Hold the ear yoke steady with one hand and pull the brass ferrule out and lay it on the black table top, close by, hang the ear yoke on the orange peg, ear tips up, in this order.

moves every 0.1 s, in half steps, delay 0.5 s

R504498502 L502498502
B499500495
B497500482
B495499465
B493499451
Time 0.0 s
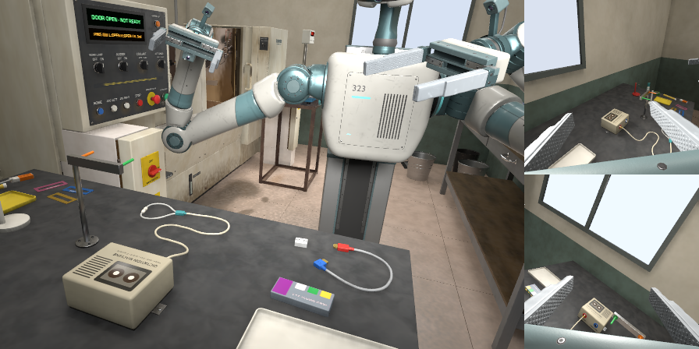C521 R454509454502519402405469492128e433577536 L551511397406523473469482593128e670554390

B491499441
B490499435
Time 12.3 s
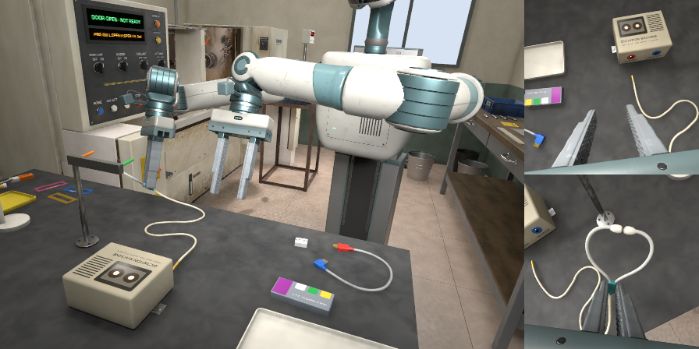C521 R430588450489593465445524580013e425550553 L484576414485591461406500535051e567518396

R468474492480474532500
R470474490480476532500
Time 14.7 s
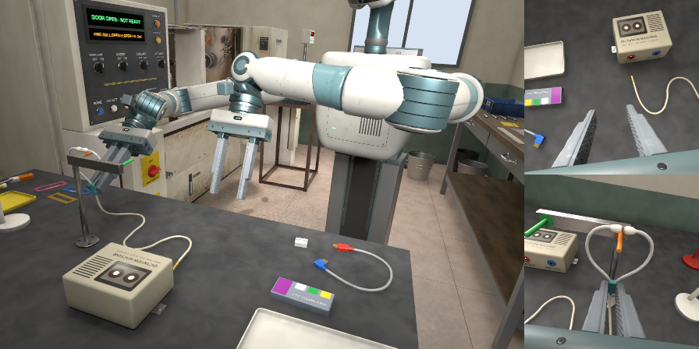C521 R408582427473557422405499532013e427553564 L484576414485591461406500535051e567518396

hold
hold
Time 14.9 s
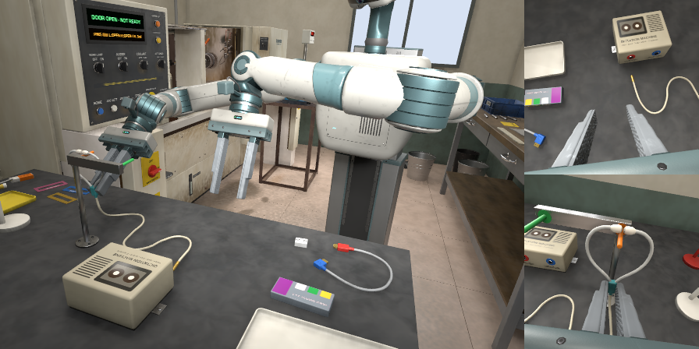C521 R408583427473556422405499532013e427553564 L484575414485591461406500535051e567518396

hold
R504494502
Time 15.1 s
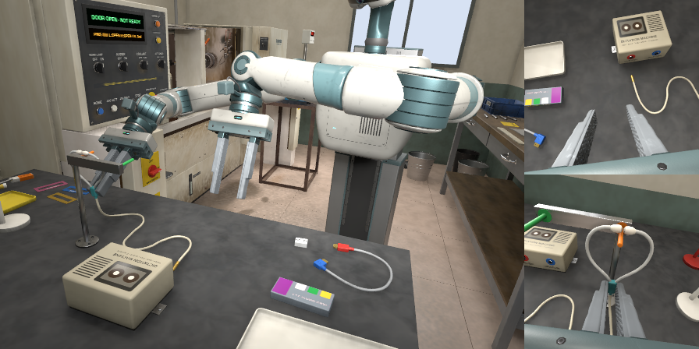C521 R408583427473556422405499532013e428553564 L484576414485591461406500535051e567518396

R508486512
R512476528
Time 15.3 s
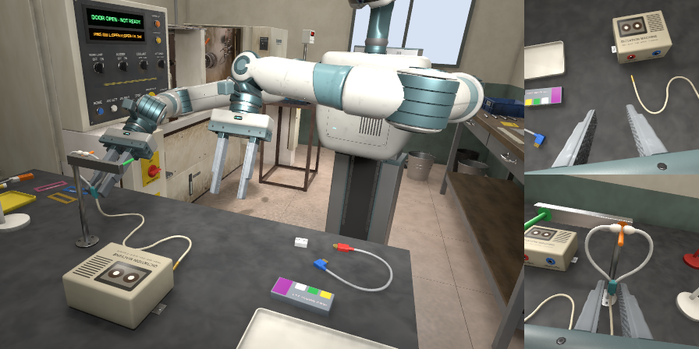C521 R408584427473556422405499532039e428553564 L484576414485591461406500535051e567518396

R520462548
R523452566
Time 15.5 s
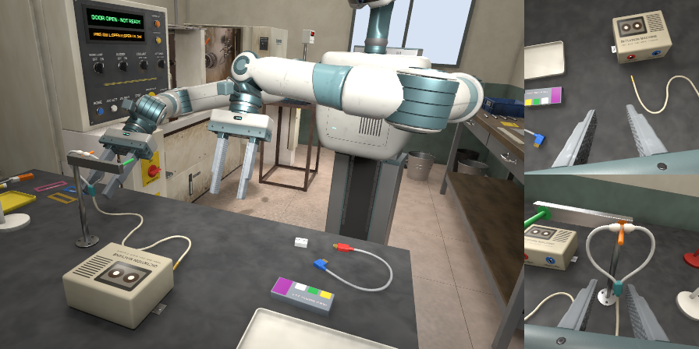C521 R408584427473557422405499532048e428553564 L484576414485591461406500535051e567518396

R527446574
R527446572
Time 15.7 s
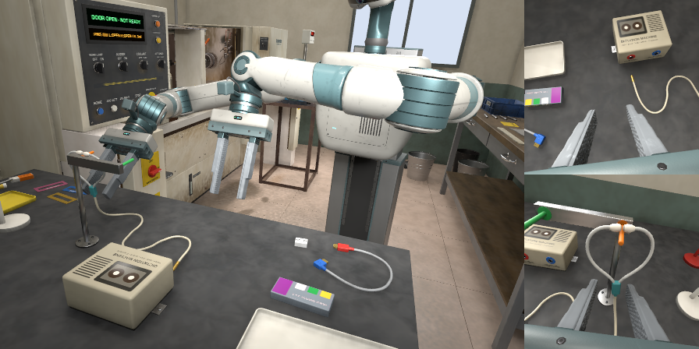C521 R408584427473557422405499532048e428553564 L484576414485591461406500535051e567518396

R523454558
R520468542
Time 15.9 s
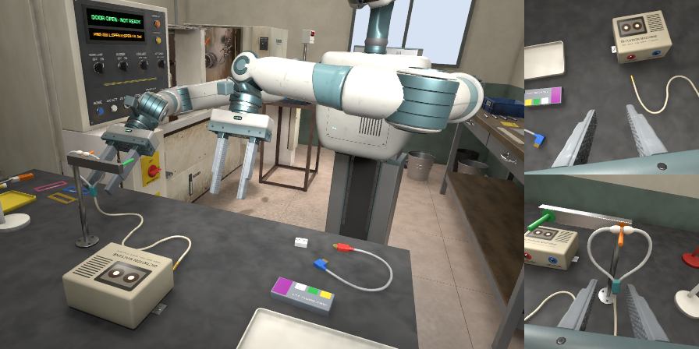C521 R409582429473557422405499532048e428552566 L484576414485591461406500535051e567518396

R512482522
R506492510
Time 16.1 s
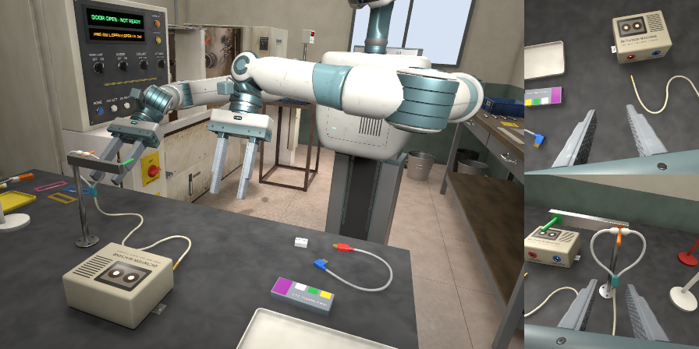C521 R411577436473557422405499532048e428548571 L484576414485591461406500535051e567518396

hold
hold
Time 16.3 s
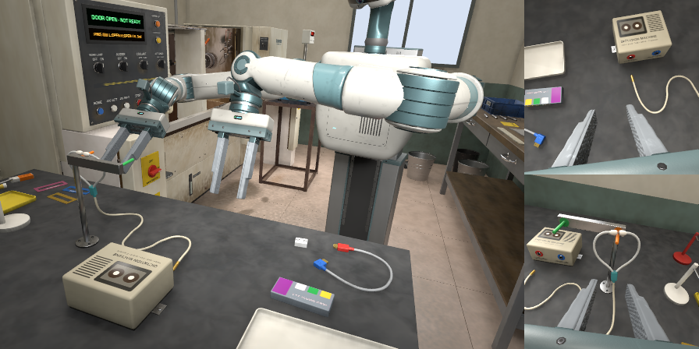C521 R413573442473556422405499532048e429542578 L484575414485591461406500535051e567518396

hold
hold
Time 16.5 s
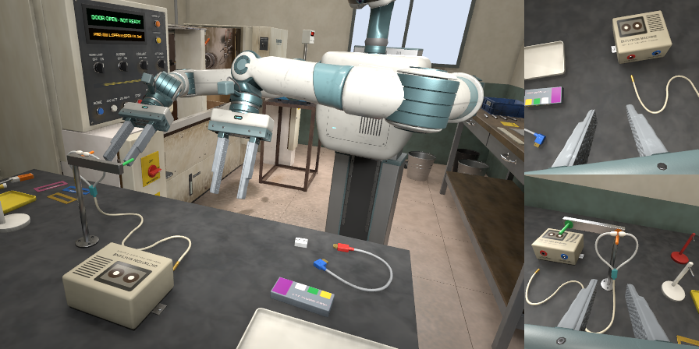C521 R415570446473556422405499532048e430538582 L484575414485591461406500535051e567518396

hold
hold
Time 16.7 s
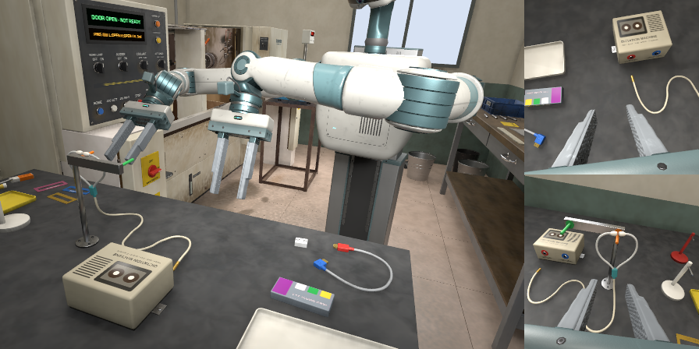C521 R415570446473557422405499532048e430537583 L484576414485591461406500535051e567518396

hold
hold
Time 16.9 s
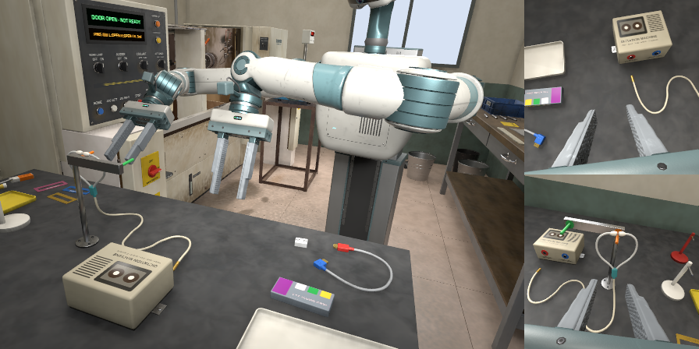C521 R415570446473557422405499532048e430537584 L484576414485591461406500535051e567518396

hold
hold
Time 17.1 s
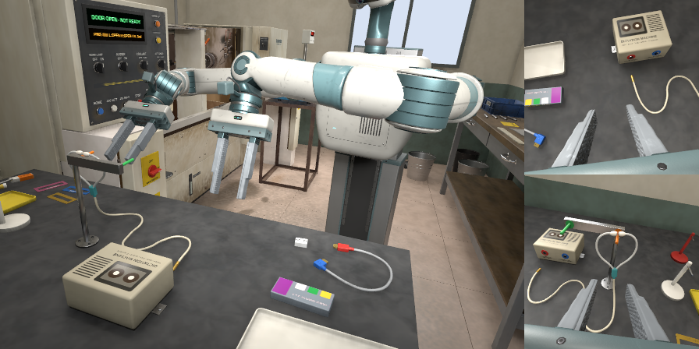C521 R415570446473557422405499532048e430537584 L484576414485591461406500535051e567518396

hold
hold
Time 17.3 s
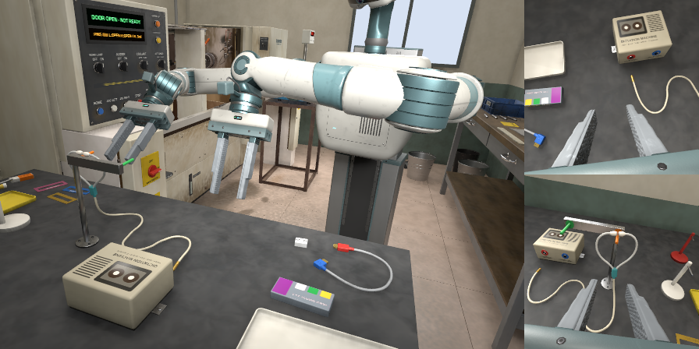C521 R415570446473557422405499532048e430537584 L484576414485591461406500535051e567518396

done
